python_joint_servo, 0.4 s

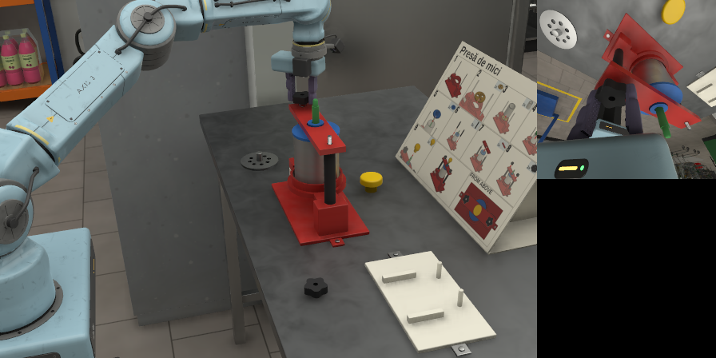R joints -47 63 -55 48 15 104 108, 652 331 209, 0 0 -100, 75 -66 0, 36. Torso joints 529. Base. Camera 309 -951 736, 17 87 -47, 97 -22 -5
arm.servo_j([-0.820, 1.100, -0.965, 0.832, 0.255, 1.817, 1.889])
arm.gripper.move(0.036)
torso.move(0.529)
base.move(0.000, 0.000, 0.000)

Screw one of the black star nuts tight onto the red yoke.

arm.servo_j([-0.818, 1.104, -0.963, 0.828, 0.255, 1.820, 1.890])
arm.gripper.move(0.052)
